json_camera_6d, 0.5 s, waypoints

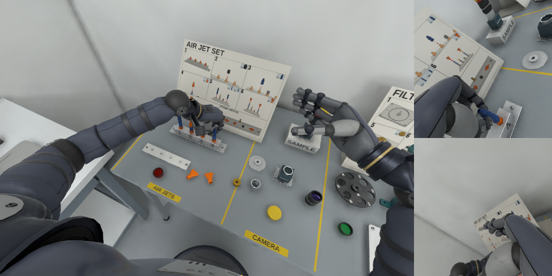R 186 -55 382, -94 -26 23, 35 -72 59, 96, tips 15 -12 123, 21 106 124, 4 106 125, -13 107 122, -28 104 102. L 27 -22 706, 6 56 83, -88 43 -22, 1, tips 14 -36 124, 16 -58 125, 7 -45 63, -10 -43 56, -22 -41 51. Base. Head 16 54. Camera 1502, 0 -59 -81
{"right": {"position": [0.186, -0.055, 0.382], "rotation": [-0.009, -0.636, -0.771, 0.350, -0.725, 0.594], "gripper": 0.096, "thumb": [0.015, -0.012, 0.123], "index": [0.021, 0.106, 0.124], "middle": [0.004, 0.106, 0.125], "ring": [-0.013, 0.107, 0.122], "little": [-0.028, 0.104, 0.102]}, "left": {"position": [0.027, -0.022, 0.706], "rotation": [0.477, 0.713, -0.513, -0.877, 0.427, -0.222], "gripper": 0.001, "thumb": [0.014, -0.036, 0.124], "index": [0.016, -0.058, 0.125], "middle": [0.007, -0.045, 0.063], "ring": [-0.010, -0.043, 0.056], "little": [-0.022, -0.041, 0.051]}, "base": [0.000, 0.000, 0.000], "head": [0.275, 0.944]}

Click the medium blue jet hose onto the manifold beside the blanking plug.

{"right": {"position": [0.187, -0.057, 0.386], "rotation": [-0.008, -0.639, -0.769, 0.350, -0.723, 0.596], "gripper": 0.096, "thumb": [0.015, -0.012, 0.123], "index": [0.021, 0.106, 0.124], "middle": [0.004, 0.106, 0.125], "ring": [-0.013, 0.107, 0.122], "little": [-0.028, 0.104, 0.102]}, "left": {"position": [0.027, -0.025, 0.702], "rotation": [0.477, 0.707, -0.523, -0.877, 0.417, -0.237], "gripper": 0.000, "thumb": [0.019, -0.064, 0.112], "index": [0.021, -0.031, 0.111], "middle": [0.007, -0.045, 0.063], "ring": [-0.010, -0.043, 0.056], "little": [-0.021, -0.041, 0.051]}, "base": [0.000, 0.000, 0.000], "head": [0.275, 0.944]}
